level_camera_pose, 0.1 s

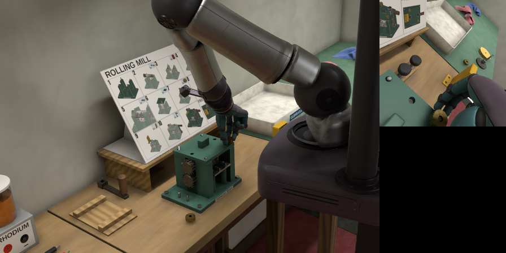R 74 641 1287, 0 100 1, 50 -1 87, 22, tips 15 28 124, 24 65 126, 6 65 126, -10 40 66, -21 39 60. Camera 798, -3 42 91, 100 6 0
R519660572500600501550499587022t500500500i500500500m500500500r500500500l500500500

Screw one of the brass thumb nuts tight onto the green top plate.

R518660572500600501550499587020t500502500i499499499m500500499l501500499
